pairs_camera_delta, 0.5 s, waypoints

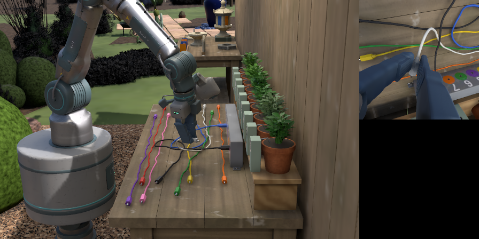R 36 59 1460, 14 87 48, 46 -49 74, 12. Base. Camera 610, -3 -95 -31

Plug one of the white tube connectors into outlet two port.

position x=+15 y=-60 z=+190 rotation rx=-0.1 ry=-20.6 rz=-6.2 grip=-12 | base forward=+0 left=+0 turn_left=+0.0
